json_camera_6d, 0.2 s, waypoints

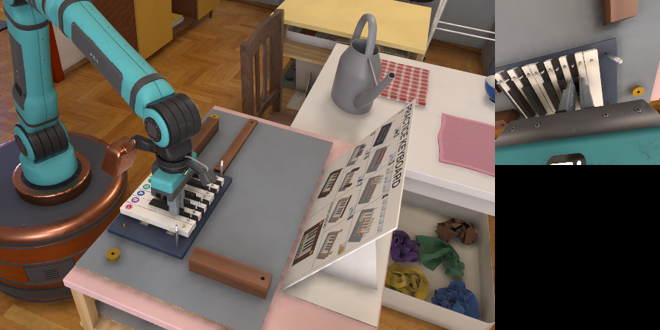R -153 90 910, -8 76 64, -36 58 -73, 9. Camera 731, 8 -76 -64
{"arm": {"position": [-0.153, 0.090, 0.910], "rotation": [0.931, 0.284, -0.229, -0.357, 0.579, -0.733], "gripper": 0.009}}

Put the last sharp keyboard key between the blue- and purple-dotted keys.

{"arm": {"position": [-0.153, 0.090, 0.910], "rotation": [0.931, 0.284, -0.229, -0.357, 0.578, -0.733], "gripper": 0.020}}
